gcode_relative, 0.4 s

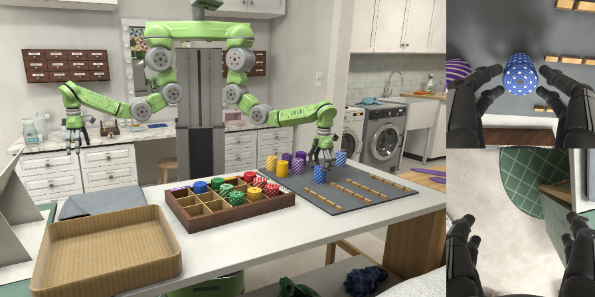R 179 -558 178, 0 0 -100, 100 1 0, 126, tips 18 -74 147, 18 74 147, -18 74 147, -18 -74 147. L 341 535 85, 0 0 -100, 94 35 0, 51, tips 19 34 147, 18 -33 147, -18 -33 147, -18 33 147. Base. Camera 1562 -40 535, -96 10 -27, 11 99 -1

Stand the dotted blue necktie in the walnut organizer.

T1 G91 G1 X-0.2 Y0.3 Z0.2
T2 G91 G1 X0.1 Y-0.5 Z-4.2
